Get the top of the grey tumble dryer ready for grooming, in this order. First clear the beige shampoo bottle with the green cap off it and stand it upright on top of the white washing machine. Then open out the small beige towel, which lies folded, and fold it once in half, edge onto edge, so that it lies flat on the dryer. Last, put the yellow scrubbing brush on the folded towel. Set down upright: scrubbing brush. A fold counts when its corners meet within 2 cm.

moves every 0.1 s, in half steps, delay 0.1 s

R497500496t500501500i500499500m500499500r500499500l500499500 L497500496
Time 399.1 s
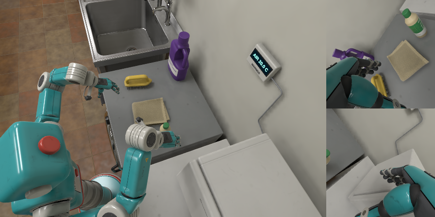C561 R511642300500600500594500534063t510492581i514569582m503570583r492570580l481569568e480633248 L455661356500600500406500466064t510508581i514431582m503430583r492430580l481431568e397658362

R498512508501494498500t500506502i500497501m500498500r500498500l500499501
R500534527503486495500t500520503i500490503m500493501 L496500498
R502554546506480492500t500500501i500499500m500499500
R502568559508474488500t500495499
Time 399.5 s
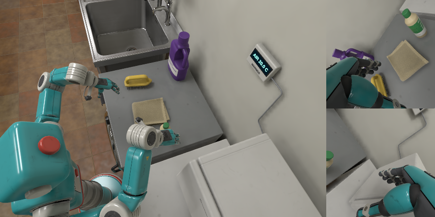C561 R512647304503600501591497540052t510503584i514563584m503566583r492568580l481568568e481635249 L455661356500600500406500466064t510508581i514431582m503430583r492430580l481431568e397658362

R502572568508474488500i500505499
R503570575507476490500
R504564573507478490500
R502556568506482492500
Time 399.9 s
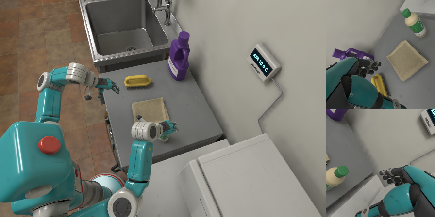C561 R513662320509599507582488556063t510495582i514568583m503568583r492568580l481567568e483644255 L455661356500600500406500466064t510508581i514431582m503430583r492430580l481431568e397658362

R502544555504486493500e481522547
R501536543503488495500e479510541
R501522525504492497500
hold
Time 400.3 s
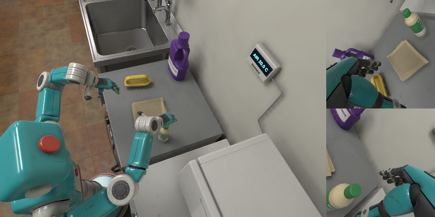C561 R514672333513599511575483564063t510494582i514568583m503568583r492568580l481567568e480649265 L454661356500600500406500466064t510508581i514431582m503430583r492430580l481431568e396657362

R497500496
hold
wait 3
R495498493
R494498490
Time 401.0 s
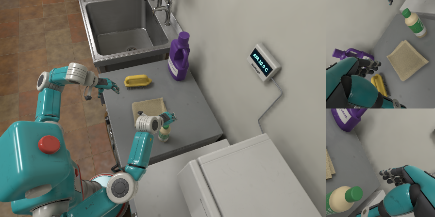C561 R514672333513599512575483564063t510494582i514568583m503568583r492568580l481567568e480649265 L454661356500600500406500466064t510508581i514431582m503430583r492430580l481431568e396657362

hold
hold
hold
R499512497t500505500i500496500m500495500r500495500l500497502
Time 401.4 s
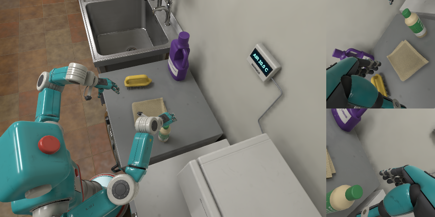C561 R514672332513599512575483564063t510494582i514568583m503568583r492568580l481567568e480649265 L454661356500600500406500466064t510508581i514431582m503430583r492430580l481431568e396657362

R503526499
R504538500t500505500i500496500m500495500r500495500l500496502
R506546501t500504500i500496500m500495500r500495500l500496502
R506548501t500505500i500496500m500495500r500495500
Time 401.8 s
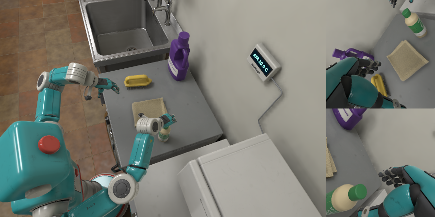C561 R514677333513599512575483564054t510499582i514563583m503563583r492563580l481564570e480652265 L454661356500600500406500466064t510508581i514431582m503430583r492430580l481431568e396657362

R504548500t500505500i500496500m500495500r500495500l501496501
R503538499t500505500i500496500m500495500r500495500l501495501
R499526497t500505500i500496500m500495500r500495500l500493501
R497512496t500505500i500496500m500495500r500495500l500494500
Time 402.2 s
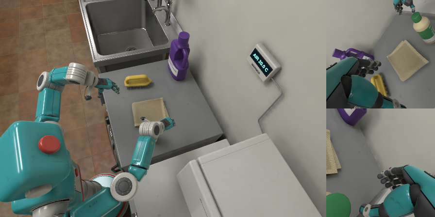C561 R516687334513599511575483564043t510505582i514558583m503557583r492557580l482559572e480657267 L455661356500600500406500466064t510508581i514431582m503430583r492430580l481431568e396657362

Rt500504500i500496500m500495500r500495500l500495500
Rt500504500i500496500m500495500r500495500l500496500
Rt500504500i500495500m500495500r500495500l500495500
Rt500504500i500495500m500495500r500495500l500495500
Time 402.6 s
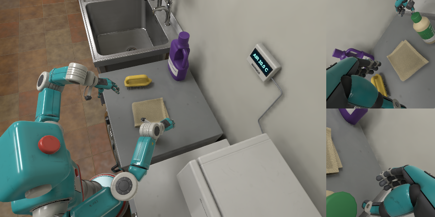C561 R516688334513599512575483564032t510510582i514553583m503551583r492551580l482552572e480658267 L454661356500600500406500466064t510508581i514431582m503430583r492430580l481431568e396657362

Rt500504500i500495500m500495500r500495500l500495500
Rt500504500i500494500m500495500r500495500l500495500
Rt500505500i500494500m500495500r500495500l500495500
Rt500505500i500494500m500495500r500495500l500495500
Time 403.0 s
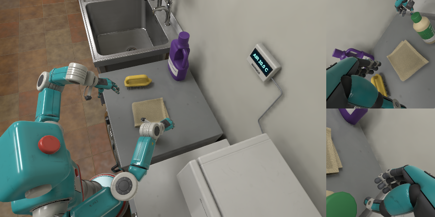C561 R516688334513599512575483564021t510515582i514547583m503545583r492545580l482545572e480658267 L454661356500600500406500466064t510508581i514431582m503430583r492430580l481431568e396657362

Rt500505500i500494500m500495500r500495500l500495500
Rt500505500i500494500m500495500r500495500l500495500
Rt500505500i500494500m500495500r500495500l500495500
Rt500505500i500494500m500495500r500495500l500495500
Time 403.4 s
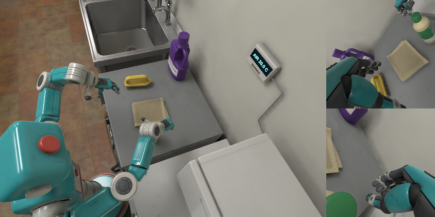C561 R516688334513599512575483564009t510520582i514540583m503538583r492538580l482539572e480658267 L454661356500600500406500466064t510508581i514431582m503430583r492430580l481431568e396657362

R497496496t500497500i500499500m500504500r500503500l500501500
R496488496t500482500i500518500m500521500r500521500l501516501
R496478496t500472499i500526500m500529500r500531500l500528498
R496468496i500527499m500522500l500522498
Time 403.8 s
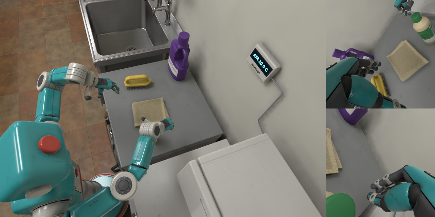C561 R516687334513599512575483564012t510518583i514539584m503542583r492541581l481540573e480657267 L454661356500600500406500466064t510508581i514431582m503430583r492430580l481431568e396657362

R494460495t500486499i500517498m500514499r500514499l500514496
R486462493m500506499l500507497
R478466491
R470476488e504478487
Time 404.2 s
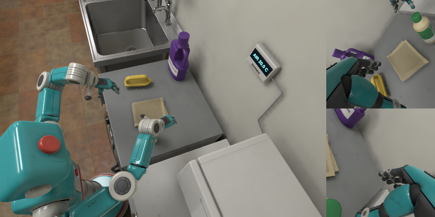C561 R515679334513599512575483564061t510495582i514565584m503566583r492567581l481565570e480653266 L454661356500600500406500466064t510508581i514431582m503430583r492430580l481431568e396657362

R462488486e508484484
R459496484
R459500484
R462500486
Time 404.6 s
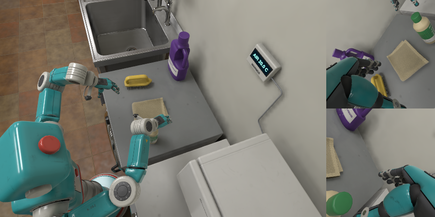C561 R508677332513598512575483564061t510495582i514564584m503567583r492567581l481567569e481651262 L454661356500600500406500466064t510508581i514431582m503430583r492430580l481431568e397658362

R466500488
R472500488
R479500492
R487500494
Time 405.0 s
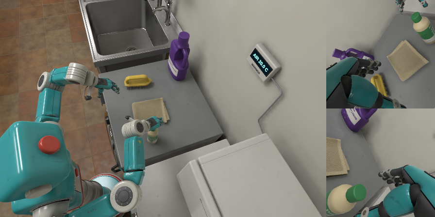C561 R501677330513598512575483564061t510495582i514564584m503567583r492567581l481567569e483650260 L454661356500600500406500466064t510508581i514431582m503430583r492430580l481431568e397658362

hold
hold
hold
hold
R500518500t500506500i500499499m500495500r500496500l501496502
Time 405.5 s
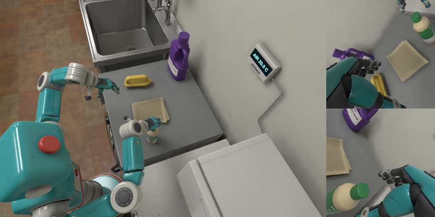C561 R500678330513598512575483564061t510495582i514564584m503567583r492567581l481567569e483650259 L454661356500600500406500466064t510508581i514431582m503430583r492430580l481431568e397658362

R504540502i500499499
R505550503t500505500i500499499m500495500r500496500l500496502
R504546502t500505500i500501499m500495500r500496500l500496502
R500528500t500505500i500502498m500495500r500496500l500496501
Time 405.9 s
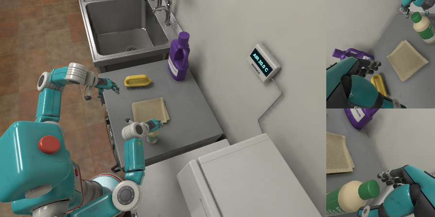C561 R501686331513599511575483564050t510501582i514560584m503561583r492563581l482562571e483654260 L454661356500600500406500466064t510508581i514431582m503430583r492430580l481431568e397658362

R499510497t500505500m500495500r500496500l500495501
Rt500505500i500506498m500495500r500496500l500494500
Rt500505500i500506499m500495500r500496500l500495500
Rt500505500m500495500r500496500l500495500
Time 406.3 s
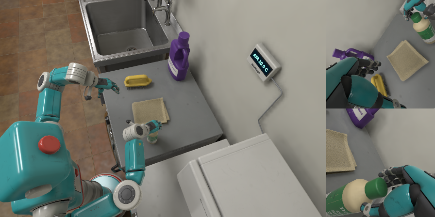C561 R502688331513598512575483564043t510507582i514565583m503555583r492558581l482555572e483656261 L454661356500600500406500466064t510508581i514431582m503430583r492430580l481431568e397658362

Rt500504500m500495500r500495500l500494500
Rt500504500m500495500r500495500
Rt500504500m500495500r500495500l500495500
Rt500504500m500495500r500495500l500495500
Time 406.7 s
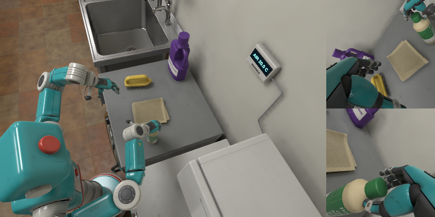C561 R502688331513599512575483564036t510512582i514567582m503549583r492552581l482549572e483656261 L454661356500600500406500466064t510508581i514431582m503430583r492430580l481431568e397658362

Rt500504500m500495500r500495500l500495500
Rt500504500m500500499r500494500l500495500
Rt500501500i500498501m500499500r500501500l500502500
Rt501508498i500494501m500497499r500504500l500509500
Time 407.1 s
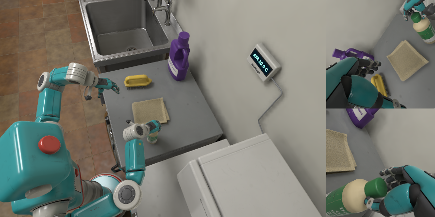C561 R502688331513599512575483564033t510515582i514567582m503547583r492546581l482543572e483656261 L454661356500600500406500466064t510508581i514431582m503430583r492430580l481431568e397658362

Rt501513496i500490501m500494498
Rt501515495i500491501m500493498
Ri500493501m500492498r500499500l501500500
Rt500510497i500495500m501490497l500498500
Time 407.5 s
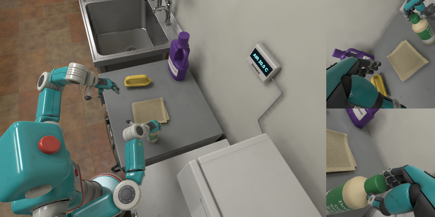C561 R502688331513599512575483564021t511521581i514557584m502547583r492550581l482552572e483656261 L454661356500600500406500466064t510508581i514431582m503430583r492430580l481431568e397658362

Rm501489496
Rt499512496i500496499m501488495
Ri500498500m501489496
Rt499514495i500498500m501488496r500498500l500499500
Rt499516495i500496499m501486496r500496500l500496500
Rm501485495
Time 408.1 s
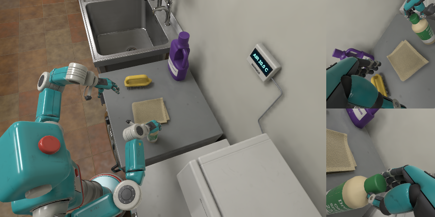C561 R502688331513599512575483564019t511521581i514554584m502546583r492548581l481549572e483656261 L455661356500600500406500466064t510508581i514431582m503430583r492430580l481431568e397658362

R498498499
hold
hold
hold
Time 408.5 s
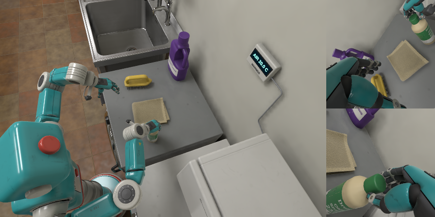C561 R502688331513599512575483564018t511521582i514553583m503546584r492545581l481546572e483656261 L454661356500600500406500466064t510508581i514431582m503430583r492430580l481431568e397658362

Rt499508498i500498500m500492498
Rt500500499i500499500m500499500
Rt500498500i500502500m500502500r500502500l500502500
Rt500496500i500504500m500504500r500505500l500505500
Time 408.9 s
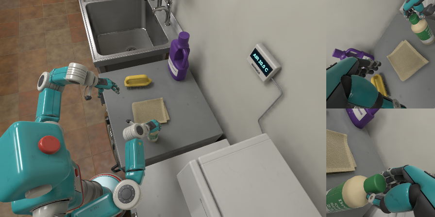C561 R502688331513598512575483564020t511521582i514553583m503546584r492545581l481546572e483656261 L454661356500600500406500466064t510508581i514431582m503430583r492430580l481431568e397658362

Rt499487501i500511500m500512499r500511500l500512500
Rt499485500i500511499m500513498r500512500l500512499
Rt499488500m500509498
Ri500501499m500502499
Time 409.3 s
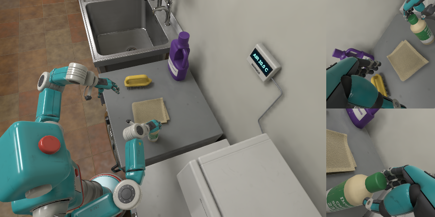C561 R502688331513599512575483564044t511508582i514565583m503559583r492556581l481558572e483656261 L454661356500600500406500466064t510508581i514431582m503430583r492430580l481431568e397658362

Rt500497500i500496500
Ri500493500
Rt500499500
hold
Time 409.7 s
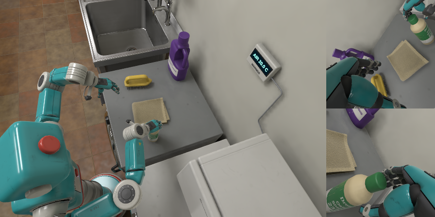C561 R502688331513599512575483564047t510504582i514562582m503559582r492559581l481560571e483656261 L454661356500600500406500466064t510508581i514431582m503430583r492430580l481431568e397658362

hold
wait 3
R503498508t500505500i500494500m500495500r500496500l501492501
R504498518
R502498514t500505500i500494500m500495500r500496500l500493501
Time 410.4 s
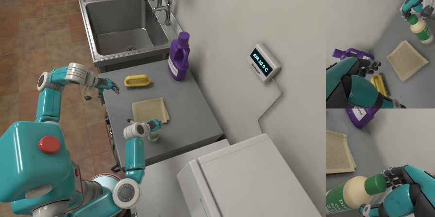C561 R503688334513598512575483564039t510506582i514555582m503556582r492556581l482554572e482656263 L454661356500600500406500466064t510508581i514431582m503430583r492430580l481431568e397658362

Rt500504500i500494500m500495500r500495500l500495500
Rt500504500m500495500r500495500l500496500
Rt500504500i500495500m500495500r500495500l500496500
Rt500504500i500496500m500495500r500494500l500496500
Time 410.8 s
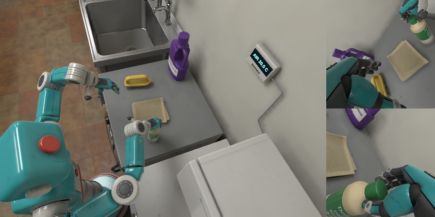C561 R503688334513599512575483564030t510510582i514549582m503551582r492551581l482549572e481656264 L454661356500600500406500466064t510508581i514431582m503430583r492430580l481431568e397658362

Rt500504500i500496500m500495500r500494500l500495500
Rt500504500i500496500m500495500r500494500l500495500
R497500496t500505499i500499500m500499500l500498500
Rt501516496i499494499m500497499
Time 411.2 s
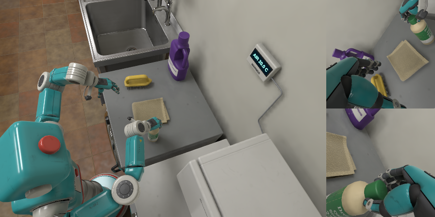C561 R503688334513598512575483564024t510513582i514546583m503547583r492543581l482543572e481656264 L454661356500600500406500466064t510508581i514431582m503430583r492430580l481431568e397658362

Rt502525490i499488496m500494497
Rt503527489i499485495m500492497
Rt503526489i500483494m500489496r500498500l500499500
R499494497t503525490i500482494l500498500
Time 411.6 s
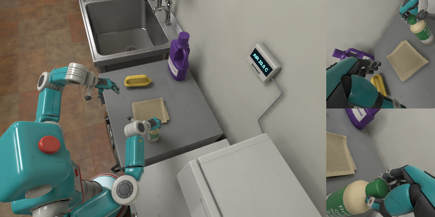C561 R503688334513599512575483564021t510517581i514547583m502547583r492542581l482543572e481656264 L454661356500600500406500466064t510508581i514431582m503430583r492430580l481431568e397658362

R499468497
R498442490m501491497
R504432462501506498500e508460475
R511438429500512500500e519460449
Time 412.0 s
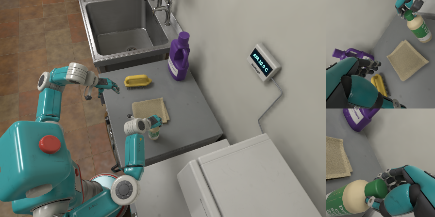C561 R503681333513598512575483564020t510516582i515546583m502546583r492541581l482542572e481654264 L454661356500600500406500466064t510508581i514431582m503430583r492430580l481431568e397658362

R516460405500518500500e524476429
R520484394500520500500e523492418
R519496391500520500500e518498415
R519498391500520500500e510500413
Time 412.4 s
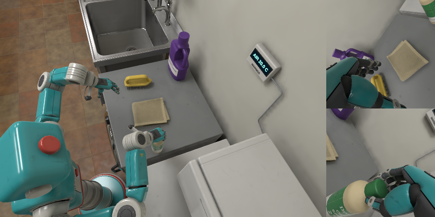C561 R508674311514598510584483552020t510516582i515546583m502546583r492541581l482541572e487648244 L455661356500600500406500466064t510508581i514431582m503430583r492430580l481431568e396657362

R519498391498522499500e503504414
R519500391498522499500e495506415
R519498391500520500500e487506413
R521498390500520500500e480510414
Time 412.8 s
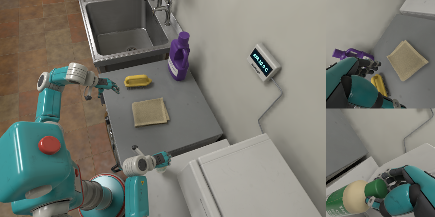C561 R512674288516598507591482539020t510516582i515546583m502546583r492541581l482541572e486649224 L455661356500600500406500466064t510508581i514431582m503430583r492430580l481431568e396657362

R521498390500522500500e473508420
R519498391500522500500
R519498391500520500500
R519504395500520500500t505526489
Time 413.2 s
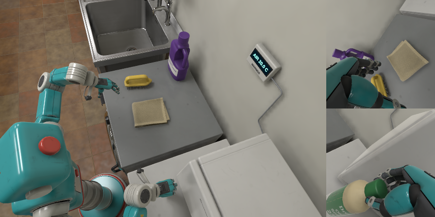C561 R517675265517598505595482524020t510516582i515546583m502546583r492541581l482541572e479651207 L455661356500600500406500466064t510508581i514431582m503430583r492430580l481431568e397658362

R516522410500518500500
R512540430500514500500
R506550461
R500550487
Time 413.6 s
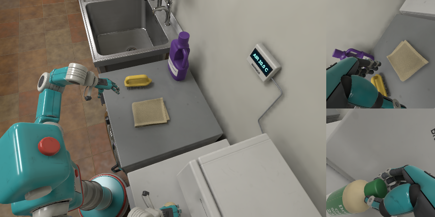C561 R520681251517598503597483515020t511516582i515546583m502545583r492541581l482541572e473655199 L455661356500600500406500466064t510508581i514431582m503430583r492430580l481431568e397658362

R498536499
R497520501
R497508501
R496504498
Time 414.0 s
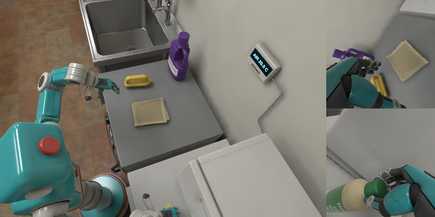C561 R520688250517598503597483515020t512516582i515546583m502545583r492541581l482541572e471658198 L455661356500600500406500466064t510508581i514431582m503430583r492430580l481431568e397658362

Rt501526489i498482493m501492497
R498502499
hold
hold
